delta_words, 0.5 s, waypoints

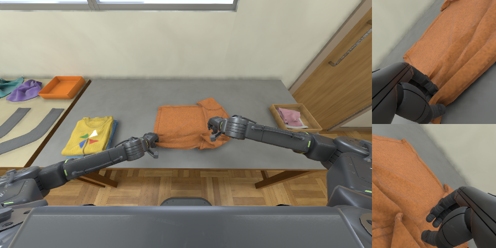R 129 526 334, -2 100 6, -31 -7 95, 13, tips 13 27 105, 18 52 106, 4 53 105, -10 53 102, -23 54 92. L -162 604 297, 1 100 7, -21 7 -98, 8, tips 13 -30 104, 18 -50 106, 3 -50 105, -10 -49 102, -23 -50 92. Base. Head 0 54. Camera 1402, 0 82 58, 100 0 0

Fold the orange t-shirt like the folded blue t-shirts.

R right 31 up 11 away 21 ccw 2 open 12t500492500i500507500m500507500r500507500l500508500 L left 1 up 2 near 6 tipaway 0 open 19t500513501i500489500m500489500r500487500l500487500 B500500500
